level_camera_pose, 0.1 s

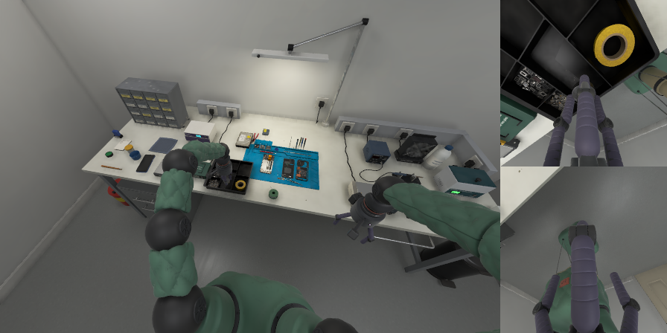R 365 660 259, 0 100 0, 98 0 -20, 102. L -138 890 628, 0 100 0, 88 0 -48, 36. Camera 956, 0 77 63, 100 0 0
R591665315500600500598500480102 L465723407500600500588500452036

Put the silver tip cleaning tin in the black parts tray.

L465724407500600500588500452030
